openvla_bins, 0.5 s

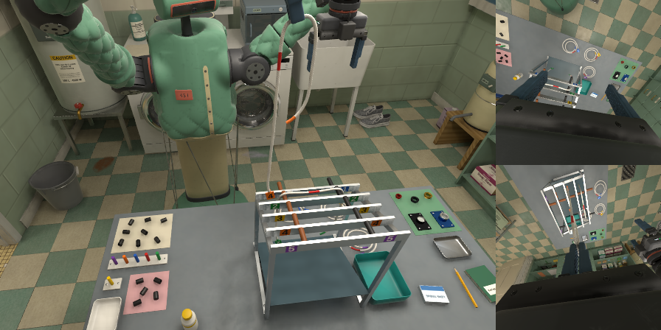R 72 -231 445, 30 68 67, -11 -67 73, 4. L 221 -263 770, 0 74 67, 98 -14 15, 110. Camera 1663, 0 -74 -67

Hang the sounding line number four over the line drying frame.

137 155 98 128 128 128 1 128 128 128 128 128 128 255
